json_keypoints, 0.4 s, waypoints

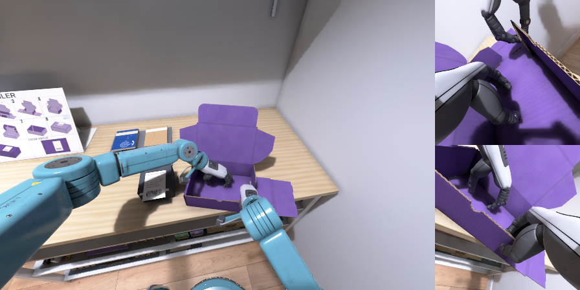R 372 -91 852, 2 -1 -100, 99 -13 2, 5, tips 14 39 121, 20 58 123, 4 61 122. L 477 1 817, 1 0 -100, -3 100 0, 49, tips 10 -14 124, 21 -78 125, 5 -79 125. Base. Head 0 46. Camera 136 0 1398, 70 0 -72, 0 -100 0
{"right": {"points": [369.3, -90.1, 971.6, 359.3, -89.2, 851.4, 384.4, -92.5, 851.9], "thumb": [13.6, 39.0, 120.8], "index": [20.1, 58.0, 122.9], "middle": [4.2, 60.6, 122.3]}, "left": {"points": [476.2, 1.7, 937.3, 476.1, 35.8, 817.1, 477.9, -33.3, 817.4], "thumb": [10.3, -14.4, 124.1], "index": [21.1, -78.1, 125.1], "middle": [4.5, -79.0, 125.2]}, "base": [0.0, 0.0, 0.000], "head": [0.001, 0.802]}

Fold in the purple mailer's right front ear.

{"right": {"points": [370.7, -88.1, 972.4, 358.9, -86.2, 852.1, 387.2, -89.8, 852.7], "thumb": [15.6, 37.0, 122.8], "index": [21.1, 59.0, 123.9], "middle": [4.2, 62.3, 124.2]}, "left": {"points": [473.8, 2.3, 929.6, 472.9, 36.4, 809.6, 474.4, -31.8, 809.7], "thumb": [19.0, -16.4, 124.9], "index": [21.4, -79.0, 124.9], "middle": [4.6, -80.1, 126.0]}, "base": [-0.1, 0.0, 0.000]}
